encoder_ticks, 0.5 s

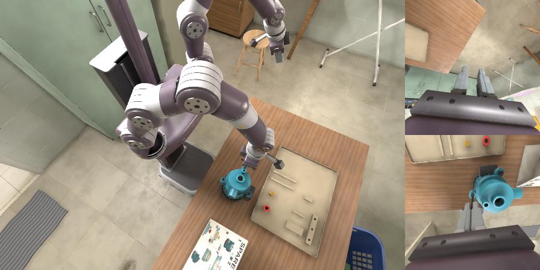R joints -23 26 20 100 0 34 -163, 419 -33 278, 0 0 -100, 11 -99 0, 5. L joints 42 -7 17 124 -1 20 -20, 328 430 420, 32 30 -90, -38 91 16, 24. Torso joints 814. Base. Camera 395 -318 1004, -25 37 -89, 86 51 -3
1782,2339,2279,3182,2050,2436,190,5,2523,1968,2242,3459,2038,2274,1820,24,814,0,0,2048

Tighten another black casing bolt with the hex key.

1783,2348,2285,3179,2049,2425,255,0,2522,1969,2242,3459,2037,2274,1821,24,814,0,0,2048
